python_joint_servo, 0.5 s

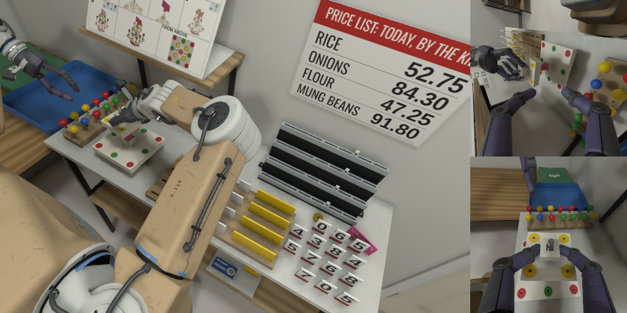R joints 113 1 -118 88 -12 11 -162, 415 150 1047, 9 76 -64, 99 -10 2, 23, tips 0 -18 145, 0 21 146. L joints 129 78 -122 105 -52 43 59, 386 315 1070, 19 -74 -64, -16 62 -76, 42, tips 0 30 146, 0 -29 147. Torso joints 506. Base. Camera 36 -380 1617, 59 23 -77, 48 -87 12
right.servo_j([1.964, 0.011, -2.057, 1.532, -0.209, 0.193, -2.823])
right.gripper.move(0.023)
right.move_thumb(0.000, -0.018, 0.145)
right.move_index(0.000, 0.021, 0.146)
left.servo_j([2.257, 1.353, -2.127, 1.833, -0.906, 0.752, 1.032])
left.gripper.move(0.042)
left.move_thumb(0.000, 0.030, 0.146)
left.move_index(0.000, -0.029, 0.147)
torso.move(0.506)
base.move(0.000, 0.000, 0.000)

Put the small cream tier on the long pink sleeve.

right.servo_j([1.951, 0.005, -2.062, 1.528, -0.204, 0.183, -2.830])
right.gripper.move(0.008)
right.move_thumb(0.000, -0.004, 0.140)
right.move_index(0.000, -0.003, 0.137)
left.servo_j([2.273, 1.378, -2.114, 1.878, -0.920, 0.738, 1.055])
